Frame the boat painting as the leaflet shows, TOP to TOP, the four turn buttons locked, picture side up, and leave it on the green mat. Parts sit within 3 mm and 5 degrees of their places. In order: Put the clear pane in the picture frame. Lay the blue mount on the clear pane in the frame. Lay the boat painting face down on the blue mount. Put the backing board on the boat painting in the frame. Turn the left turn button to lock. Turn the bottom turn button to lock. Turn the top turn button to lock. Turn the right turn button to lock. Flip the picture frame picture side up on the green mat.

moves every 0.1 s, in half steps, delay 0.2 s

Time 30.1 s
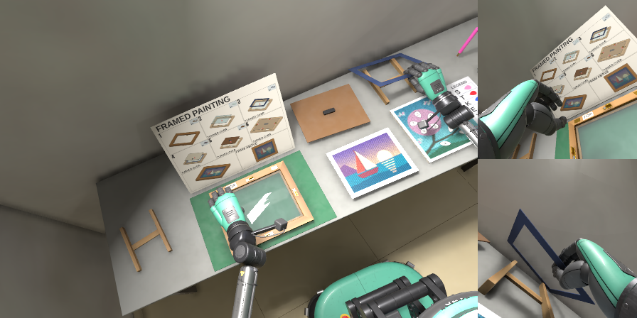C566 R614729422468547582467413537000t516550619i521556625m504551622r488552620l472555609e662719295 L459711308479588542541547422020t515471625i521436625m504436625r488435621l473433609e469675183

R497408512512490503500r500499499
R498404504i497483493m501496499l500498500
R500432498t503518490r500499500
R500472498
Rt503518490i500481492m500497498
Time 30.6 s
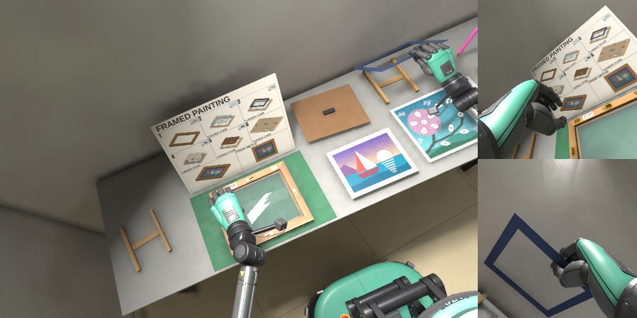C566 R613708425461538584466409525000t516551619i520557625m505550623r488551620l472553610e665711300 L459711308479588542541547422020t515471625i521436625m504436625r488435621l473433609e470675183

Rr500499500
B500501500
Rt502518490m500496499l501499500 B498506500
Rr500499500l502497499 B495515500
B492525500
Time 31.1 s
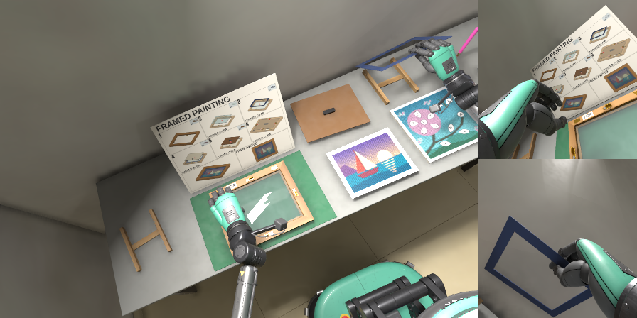C566 R612708425461538584466409526000t516553619i525553624m504550623r488550620l472553610e664711300 L459711307479588542541547422020t515471625i521436625m504436625r488435621l473433609e469675183

Ri494485493l502497499 B489534500
Rt503517490i494484493r500499500 B487542500
Rm501496498l502499499 B485548500
R500498498l499500500 B484551500
Rr500499500 B483551500
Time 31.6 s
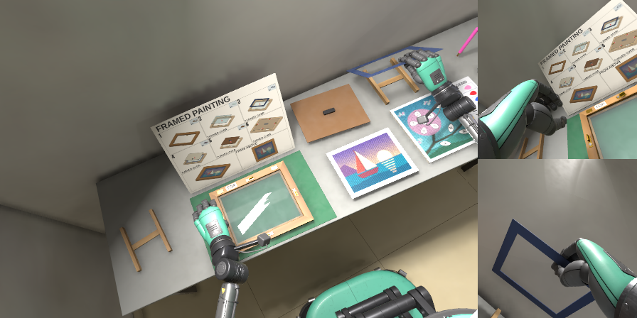C566 R598708413461538584466409526000t514554619i518557626m504549623r488548620l474550609e650711288 L444711295479588542541547422020t515471625i521436625m504436625r488435621l473433609e454675171

Rl498501500 B484550500
Rl499500500 B485546500
Rr500499500 B487539500
B490531500
B493521500
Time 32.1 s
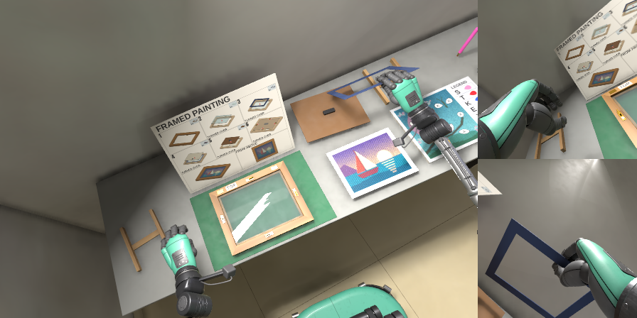C566 R578707396461538584466410525000t515553619i518558626m504549623r488547620l472550609e631711271 L424712278479588542541547422020t515471625i521436625m504436625r488435621l473433609e435675154

Rr500499499 B497511500
hold
hold
hold
hold
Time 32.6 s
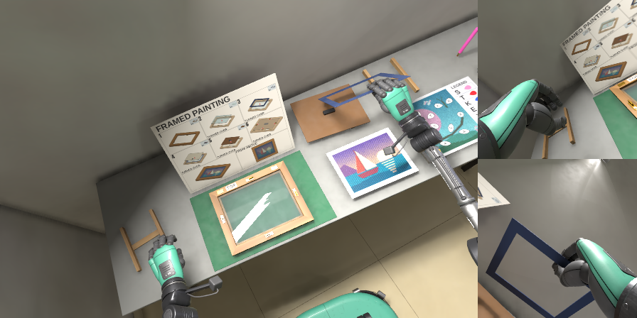C566 R574708393461538584466409526000t515553619i518558626m504549623r488546619l472550609e626711267 L420711275479588542541547422020t515471625i521436625m504436625r488435621l473433609e430675150

hold
hold
hold
hold
hold
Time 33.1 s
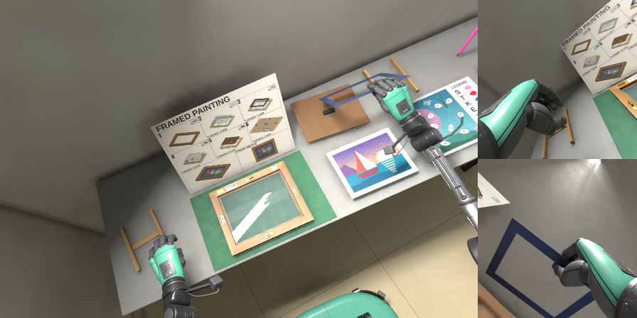C566 R573708393461538584466409526000t515553619i518558626m504549623r488546619l472550609e626711267 L420711275479588542541547422020t515471625i521436625m504436625r488435621l473433609e430675150

hold
hold
Re508492503
Re515484504
Re519480506
Re517480506
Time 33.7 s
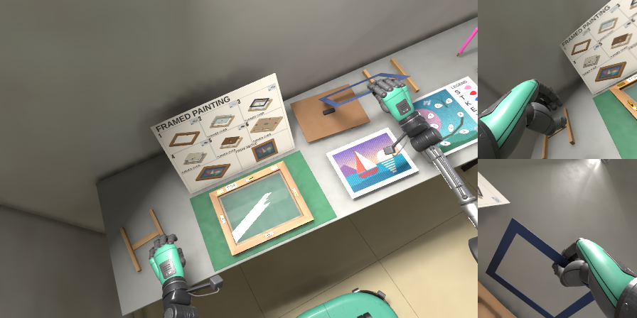C566 R573708393461538584466409526000t515553619i518558626m504549623r488546619l472550609e627710268 L420711275479588542541547422020t515471625i521436625m504436625r488435621l473433609e430675150

Re517480506
Re515478506
Re515476506
Re515474508
R502500500e515474508
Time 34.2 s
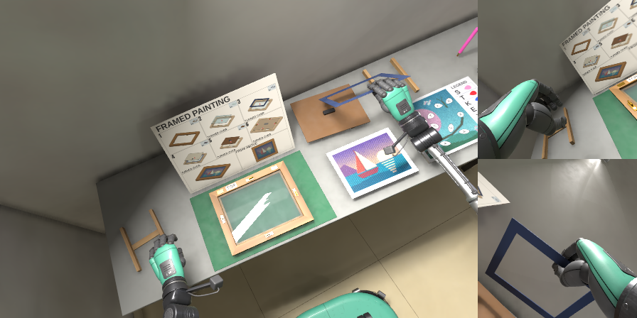C566 R573707393461538584466409525000t515553619i518558626m504549623r488546619l472550609e631705269 L420711275479588542541547422020t515471625i521436625m504436625r488435621l473433609e430675150

Re513472509
Re511470509
R499498494e513472505
R493504458500500502500e536500480
R485504417500502504500e557532449
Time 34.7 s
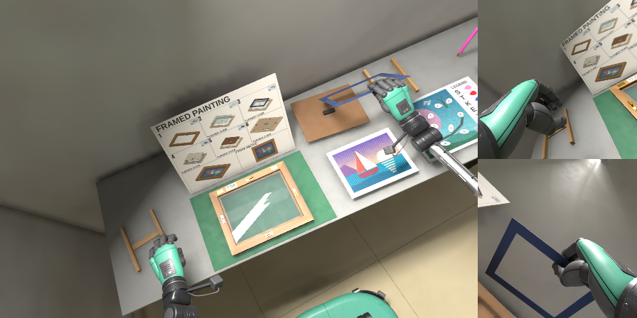C566 R573708392461538584466409525000t515553619i518558626m504549623r488546619l472550609e635698271 L420711275479588542541547422020t515471625i521436625m504436625r488435621l473433609e430675150

R477506390e563548432
R477498384500500504500e557540431
R477500384500500504500e551526438
R477502386502502504500e548508446
R475502386502502504500
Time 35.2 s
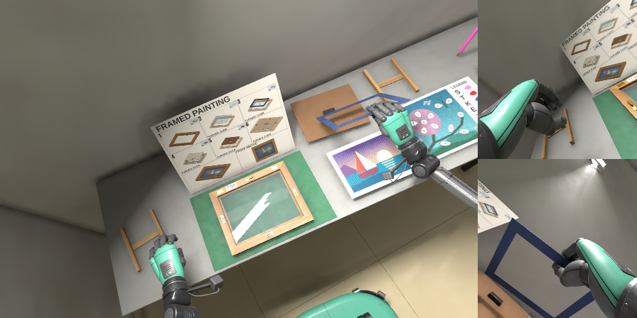C566 R568709367461537585469408526000t515553619i518558626m504549623r488546619l472550609e649706257 L420711275479588542541547422020t515471625i521436625m504436625r488435621l473433609e430675150

R475502386
R469502389500500504500
R460502394500500504500
R443502402500500504500
R429504409
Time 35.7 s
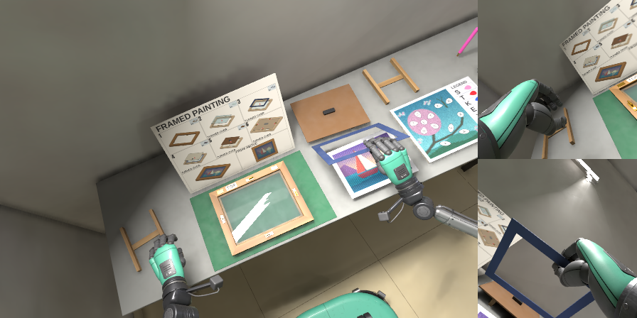C566 R561710339462535585472407525000t515553619i518558626m504549623r488546619l472550609e658704247 L420711275479588542541547422020t515471625i521436625m504436625r488435621l473433609e430675150

R417504421502500502500
R408502432502500502500
R402502439
R401502441
R401502441
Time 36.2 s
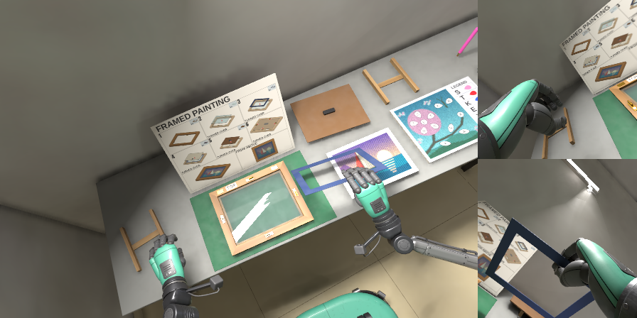C566 R540711320462534586473407525000t515553619i518558626m504549623r488546619l472550609e646719246 L420711275479588542541547422020t515471625i521436625m504436625r488435621l473433609e430675151

R401502441e414550502
R401504441
R401504443
R403506443
R403504443
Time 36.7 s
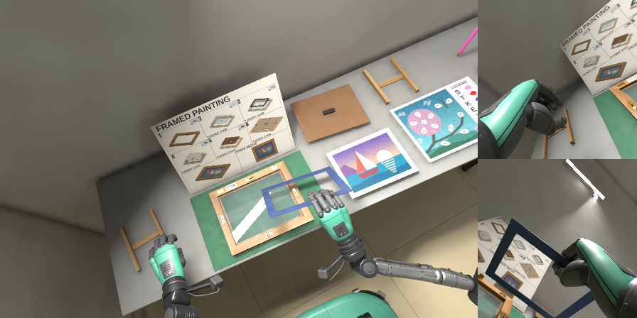C566 R514712305462534586473407525000t515553619i518558626m504549623r488546619l472550609e623732245 L420711275479588542541547422020t515471625i521436625m504436625r488435621l473433609e430675151

R403504441
R405502444e409508496
R437500463e440498507
R474500485
hold
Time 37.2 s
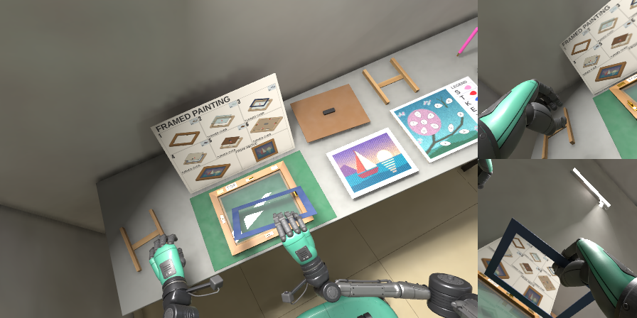C566 R491713292462534586473407525000t515553619i518558626m504549623r488546619l472550609e601736243 L419711275479588542541547422020t515471625i521436625m504436625r488435621l473433609e430675150

hold
hold
hold
R492506519502496498500
R484514540506492497500
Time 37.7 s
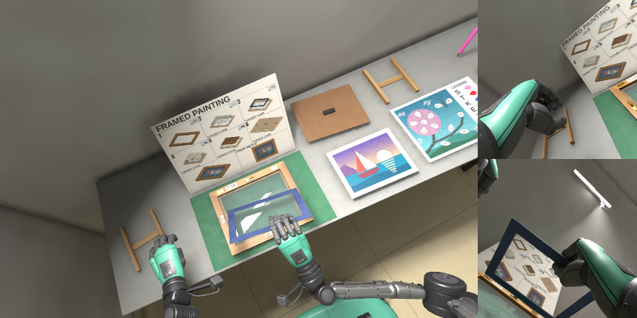C566 R490713291461534586473407525000t515553619i518558626m504549623r488546619l472550609e600736243 L420711275479588542541547422020t515471625i521436625m504436625r488435621l473433609e430675150

R480518551506490495500
R479518549506490495500
R481518544506490495500
R484520538504490498500
R491524525502494498500
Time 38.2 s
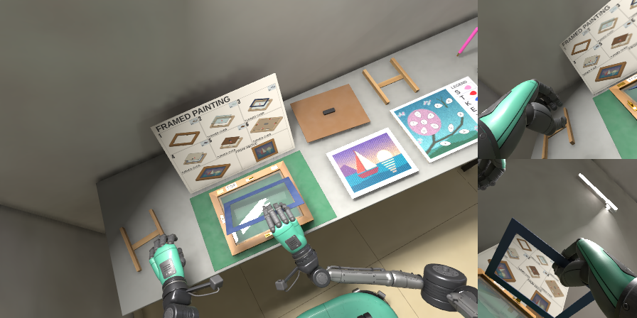C566 R485717302456531584468407518000t515553619i518558626m504549623r488546619l472550609e600733249 L420711275479588542541547422020t515471625i521436625m504436625r488435621l473433609e430675150

R493524511
R490518501
R485508496500500502500
R490506499498500504500
R498512502497500508500
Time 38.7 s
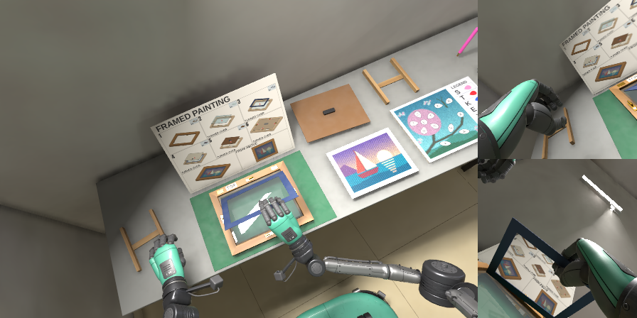C566 R482722306454531583467407516000t515553619i518558626m504549623r488546619l472550609e598732250 L420711275479588542541547422020t515471625i521436625m504436625r488435621l473433609e430675150

R507514507495500511500
R509514511495500511500
R506508517499500508500
R500504522502500504500e498490514
hold
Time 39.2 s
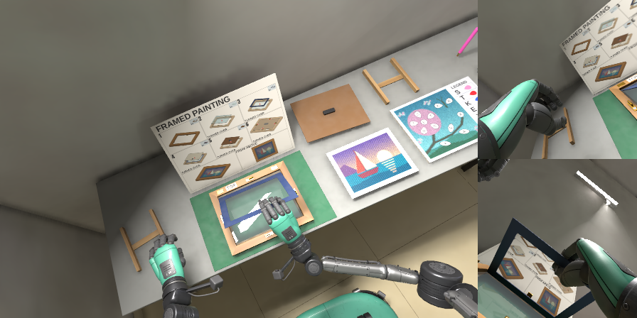C566 R483725308452529582475405519000t515553619i518558626m504549623r488546619l472550609e597732250 L420711275479588542541547422020t515471625i521436625m504436625r488435621l473433609e430675150

Rr500501501
R502500500l500502500
hold
hold
hold
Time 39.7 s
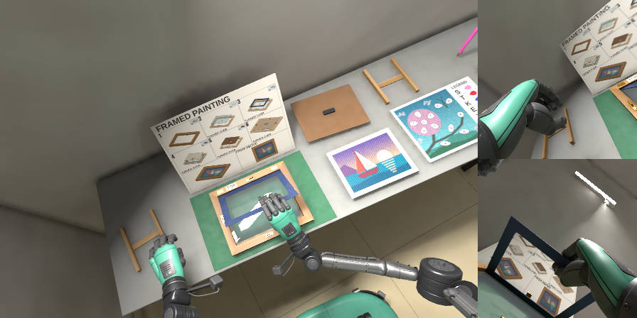C566 R483725310451528583475405518000t515553619i518558626m504549623r488547620l472551609e597731252 L420711275479588542541547422020t515471625i521436625m504436625r488435621l473433609e430675150

R501508490490504497500t504514492i502480492m500497498r500501500
R500516482479508494500t502503499i502486495m500501500r500505501l500503500
R500518480475510493500t501487504i501497499m500507502r500508501l500507501
R501516488475510493500t500482505i501501500m500508502r500509501
R501516494475508493500t499479504i501506500m500509501r500508500l500508500
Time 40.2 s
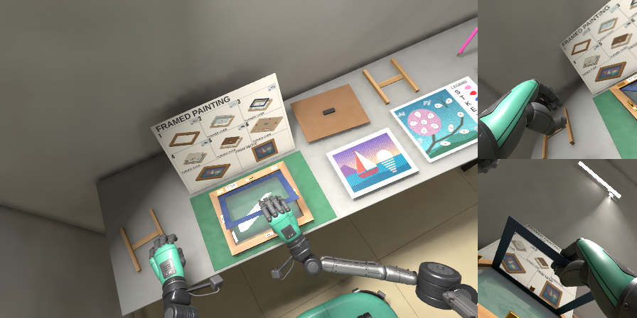C566 R483729307456539581473408530000t515552619i521557626m504550623r488551621l472555609e596733248 L420711275479588542541547422020t515471625i521436625m504436625r488435621l473433609e430675150

R500518496475508493500t499485504i501502501m500507502r499505500l500503500
R500516498475510493500t500489501i500507500m500508501r499508500l500507500
R500516500475510491500t500496501i500503500m500504501r500505501l500504500
R500514502475510491500t500493500i500507499m500508500r500508501l500508500
R498514502475510493500t500499500i500502500m500502500r500502500l500502500
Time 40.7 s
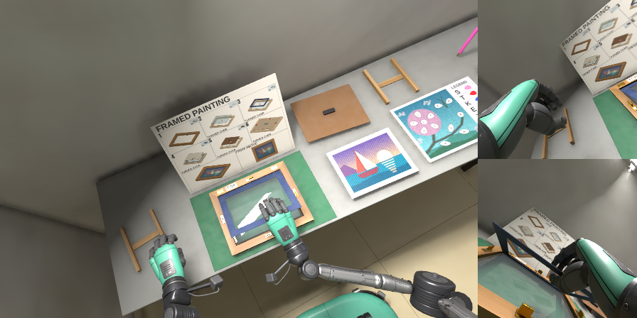C566 R484734306466559573471419552017t515531624i521563626m504562626r487563621l472564609e592735243 L420711275479588542541547422020t515471625i521436625m504436625r488435621l473433609e430675150

R498514504475510493500t500494500i500506500m500507500r500506500l500506500
R498514504475510491500t501499501i499501500m500502500r500502500l500502500
R499512506475510491500t501493500i499506499m500507499r500507500l500507500
R498508504475508493500t501499500i500501499m500501499r500502500l500502500
R502504500483506496500t500493500i500506500m500506500r500506500l500506500e484494504
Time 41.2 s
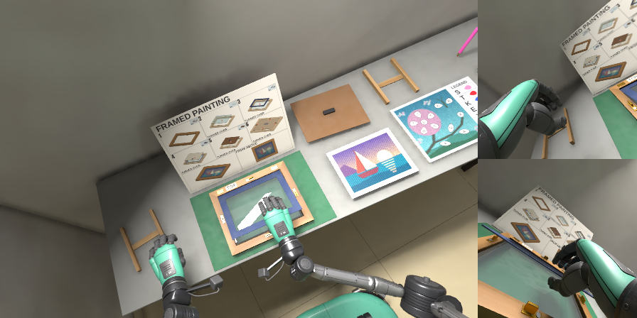C566 R484738307476576560471435571028t515525625i521568626m504568625r487569622l472571609e585735241 L420711275479588542541547422020t515471625i521436625m504436625r488435621l473433609e430675150

R505498491t500497500i500502500m500502500r500502500l500502500
R505494487t500494500i500506500m500506500r500505500l500506500
R505494487t500498500i500502500m500502500r500502500l500502500
R504496485t500496500i500505500m500504500r500504500l500505500
R506498485t500498500i500502500l500502500
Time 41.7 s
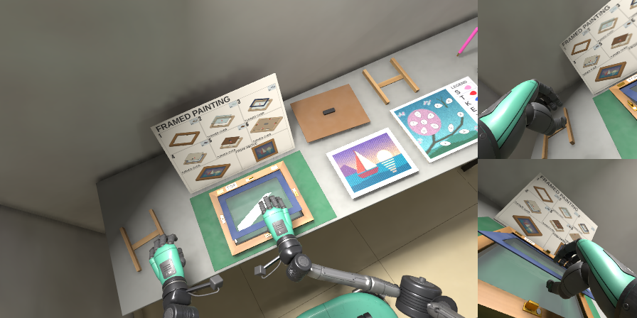C566 R485738305479581555472441576041t515519624i521575625m504575625r487575622l472577609e583734241 L420711275479588542541547422020t515471625i521436625m504436625r488435621l473433609e430675150

R507496487t500496500i500504500m500504500r500504500l500504500
R505496487t500498500i500502500m500502500r500502500l500502500
R505498487t500497500i500503500m500503500r500504500l500503500
R504498485r500502500
R507498487t500496500i500503500m500504500r500504500l500503500
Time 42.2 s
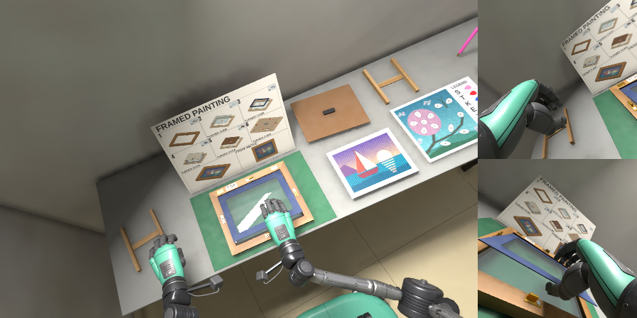C566 R486738301479581555472441576048t515515624i521579625m504579625r487579622l472581610e584735239 L420711275479588542541547422020t515471625i521436625m504436625r488435621l473433609e430675150

R507498487t500498500m500502500r500502500
R507496487t500496500i500504500m500503500r500503500l500503500
R504496485t500498500i500502500
R504498485t500497500i500504500m500503500r500503500l501503500
R505498487i500502500
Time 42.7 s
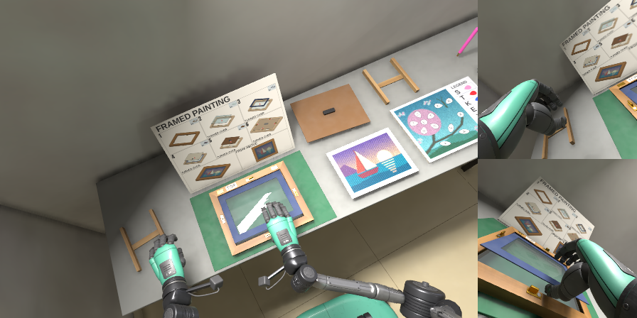C566 R487737298479581555472441576057t515510624i521583625m504583625r487583622l472586610e586736238 L420711275479588542541547422020t515471625i521436625m504436625r488435621l473433609e430675150

R503498492m500502500
hold
hold
hold
R508454497502498502500l499500500
R518412496504496504500t500503500i500497500m500497500r500497500l500499500
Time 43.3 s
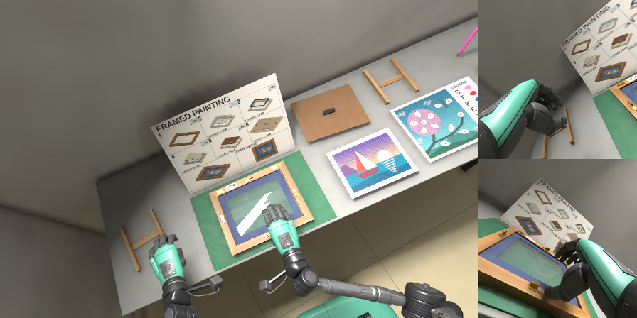C566 R488737296479581555472441576061t515509624i521585625m504585625r487585622l473588610e586737237 L420711275479588542541547422020t515471625i521436625m504436625r488435621l473433609e430675150

R542402513513490511500i500498500m500499500r500495500l500495500
R563424537520484518500t501513499i500494500m500497500r500494500l500494500
R581442555527480523500t500504500i500496500m500496500r500497500l500498499
R586450563529478525500t500505500i500493500m500493500r500493500l500496499
R588452564531476525500t500503500i500490500m500488500r500495500l500491500
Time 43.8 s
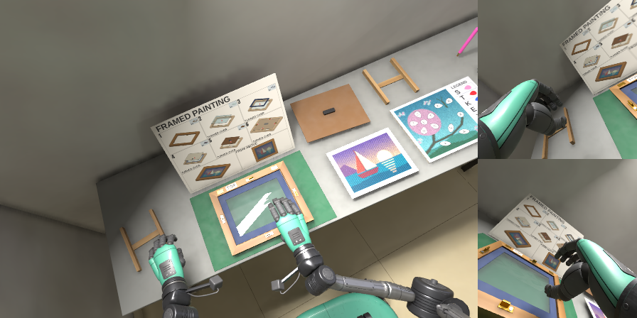C566 R497718300468572561471431567051t515516624i521581625m504583625r487580622l473582610e600737242 L420711275479588542541547422020t515471625i521436625m504436625r488435621l473433609e430675150

R586452565531476527500t500506500i500493500m500488500r500493500l500487500
R586452567531476527500t500510500i500490500m500488500r500490500l500488500
R579458561529476525500t500510500i500495500m500495500r500495500l500495500
R551474539518484516500t500503500i500495500m500496500r500494500l500497500
R518492514t500503500i500496500m500498500r500496500
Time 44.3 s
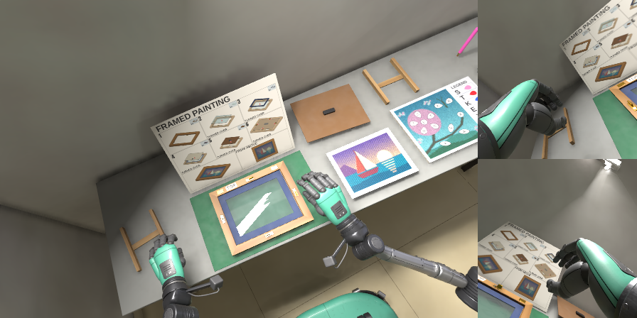C566 R518705317441544567478411539029t515524624i521569626m504567625r487570622l473569609e629731244 L420711275479588542541547422020t515471625i521436625m504436625r488435621l473433609e430675150

Rt500503499i500497499
R498500500t501511497i500494498m500497499l500499500
Rt500501500i500499500m501500500
R502498500t500504500i500497500m500499500
R500496498502498500500t499496502i500502501m500501501
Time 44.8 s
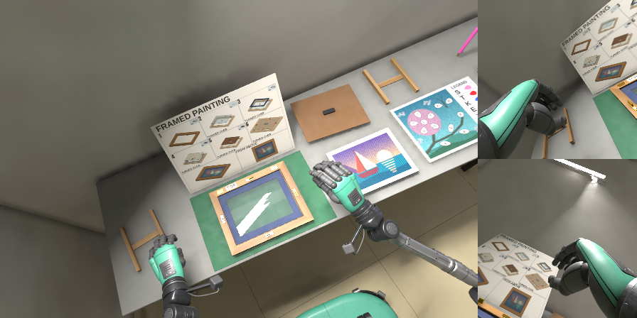C566 R522702320435538566480408533015t516533623i521562624m504564625r487565622l473567609e630731243 L420711275479588542541547422020t515471625i521436625m504436625r488435621l473433609e430675150

R500490496504494502500
R499486494506492503500e513490507
R501484492506490503500e522482514
R501484488506486503500t500499500i500501500e526476519
R500484486506482501500e531472521
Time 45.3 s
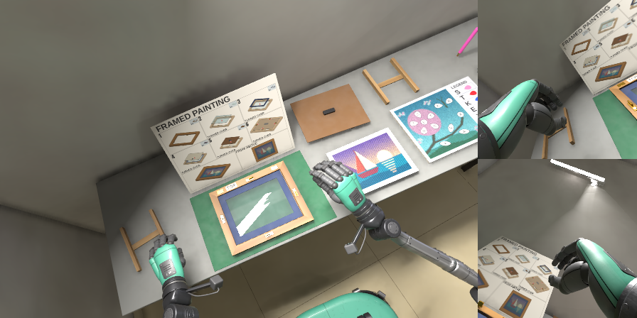C566 R522700319432535565480406529019t515530625i521563625m504564626r487565622l473567609e633729244 L420711275479588542541547422020t515471625i521436625m504436625r488435621l473433609e430675150

R500486482506478499500e535464522
R504490479506474495500e539460522
R506498479501474492500e541456522
R510508481498474486500e543450521
R514516482494474483500e544444519
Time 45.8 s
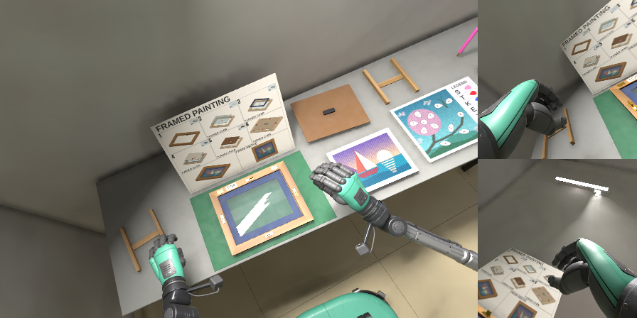C566 R522697315422533553475405520020t515529625i521564625m504564626r487565622l473567609e641720250 L420711275479588542541547422020t515471625i521436625m504436625r488435621l473433609e430675151

R523528487489476477500e544440515
R532536494485482472500e544438513
R543540503482488468500e545432507
R554544512478496466500e543430503
R567544525476506465500e542428499
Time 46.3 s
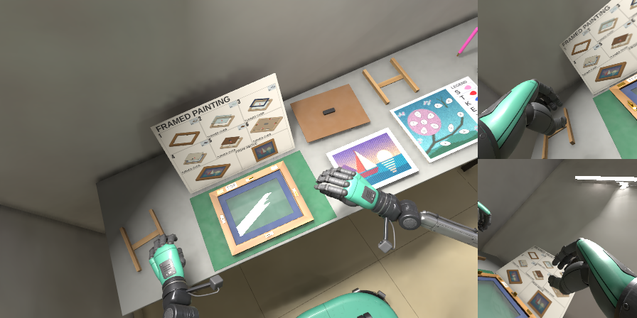C566 R527704311422552535453414521020t515529625i521564625m504564626r487565622l473567609e653704253 L420711275479588542541547422020t515471625i521436625m504436625r488435621l473433609e430675150

R578544533476514465500e540428493
R587536542476522466500e539430488
R594526548478530468500e534432484
R600518551483536472500e530438480
R603506553485540478500e528440477
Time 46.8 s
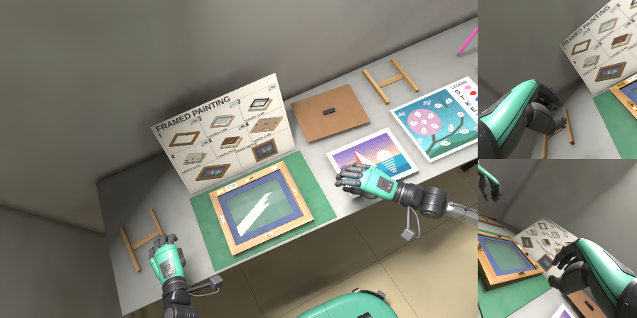C566 R547716319444578528434438543020t515529625i521564625m504564626r487565622l473567609e662686251 L420711275479588542541547422020t515471625i521436625m504436625r488435621l473433609e430675151

R600498551490542483500e522446477
R598490549495540489500
R592486544497538492500
R583480537499536494500
R570478530502532496500
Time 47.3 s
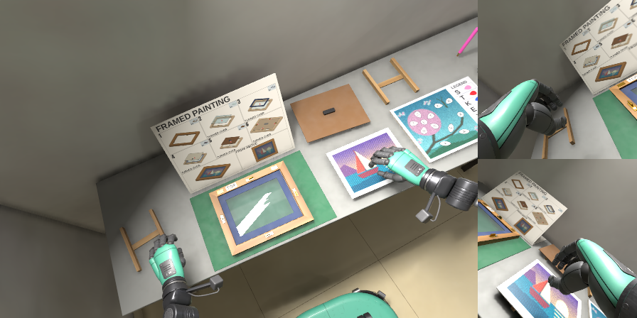C566 R574717332468588535445453569020t515529625i521564625m504564626r487565622l473567609e668672245 L420711275479588542541547422020t515471625i521436625m504436625r488435621l473433609e430675150

R557480524504526498500
R544484519502520498500
R530488513502514500500
R517492506
hold
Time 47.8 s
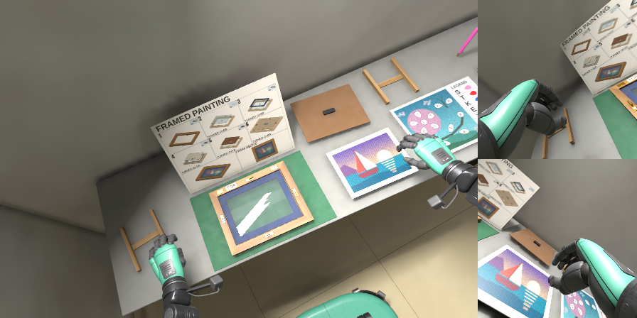C566 R590712339480589542462454580020t515529625i521564625m504564626r487565622l473567609e670666241 L420711275479588542541547422020t515471625i521436625m504436625r488435621l473433609e430675150

hold
R498500500
hold
R504506496504502500500
R512522483512504503500e510494481
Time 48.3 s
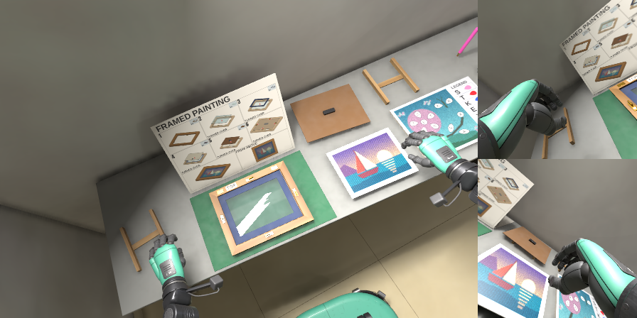C566 R591712339480588543463453580020t515529625i521564625m504564626r487565622l473567609e670666241 L420711275479588542541547422020t515471625i521436625m504436625r488435621l473433609e430675150

R519536470519506508500
R522542461521506510500
R523550457523506509500
R521550455527506511500
R516540464523504509500
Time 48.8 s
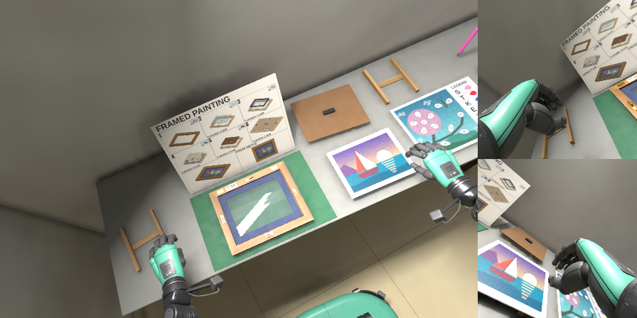C566 R595720332478579557470439574020t515529625i521564625m504564626r487565622l473567609e672664236 L420711275479588542541547422020t515471625i521436625m504436625r488435621l473433609e430675151

R506520479
R502504496502500502500
hold
hold
R493540495508500503500
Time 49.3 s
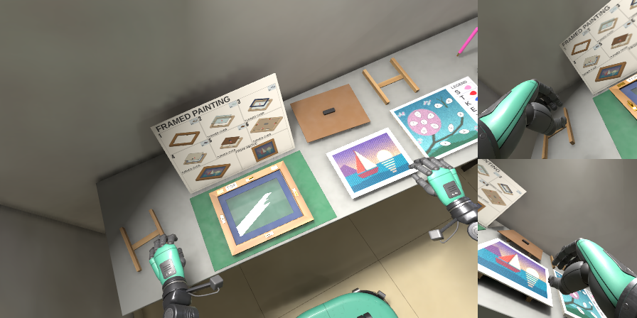C566 R597725328476572565474431568020t515529625i521564625m504564626r487565622l473567609e673665235 L420711275479588542541547422020t515471625i521436625m504436625r488435621l473433609e430675150

R485580488517500506500
R478598486519500508500
R481586494517500508500
R483560508511498505500
R484532522
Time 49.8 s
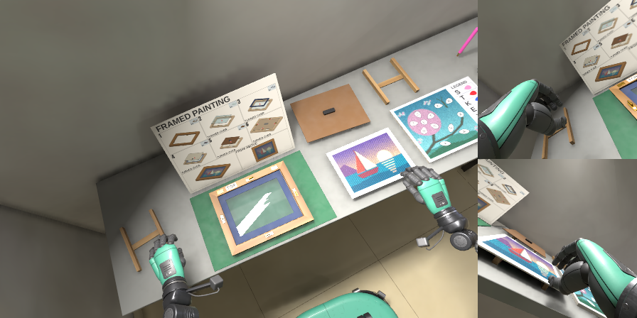C566 R594742327472563573478422559020t515529625i521564625m504564626r487565622l473567609e669677244 L420711275479588542541547422020t515471625i521436625m504436625r488435621l473433609e430675151

R487510532
R488502534
R492500521
R497500508
hold
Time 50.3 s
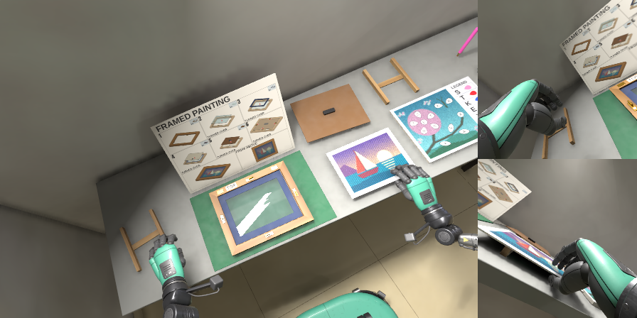C566 R590746333471561574478421557019t515530624i521564625m504564626r487565622l473567609e665683248 L420711275479588542541547422020t515471625i521436625m504436625r488435621l473433609e430675150

Rt500502500i500498500m500497500r500497500l500497500
Rt500505500i500496500m500494500r500494500l500495500
Rl500495500
Rt500505500i500496500m500494500r500494500l500495500
Rt500505500i500496500m500494500r500494500l500495500
Rt500499500i500496500m500497500r500494500l500495500
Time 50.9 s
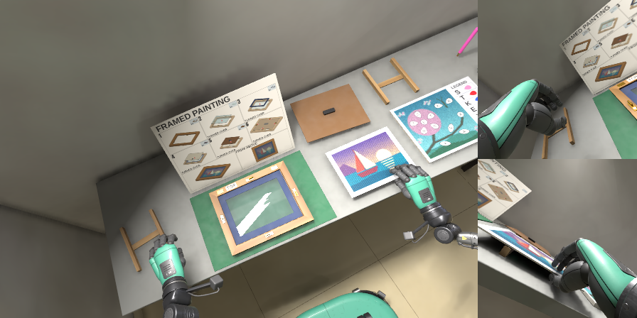C566 R590746333471561574478421557010t515534625i521560625m504559626r487559622l472561609e665683248 L420711275479588542541547422020t515471625i521436625m504436625r488435621l473433609e430675150

Ri500495500m500499499r500494500l500495500
Rt500500499i500495500l500495500
Ri500495500r500499499
Rt500503499m500499500r501498499l500497500
Rt501516496i499495498m500496499r501497499
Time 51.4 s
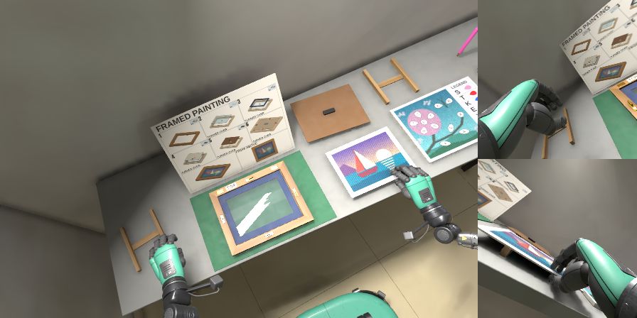C566 R590746333472561574478421557009t515531625i521554626m504557625r487552622l472554609e665683248 L420711275479588542541547422020t515471625i521436625m504436625r488435621l473433609e430675150

Rt503528490i499489495m500493497r501497499
Rt504536484i499484492m501491496r501495498
R500500500t504533484i499483491m501491495r501494497
Ri498482491m501489495l500499500
Rt503532485
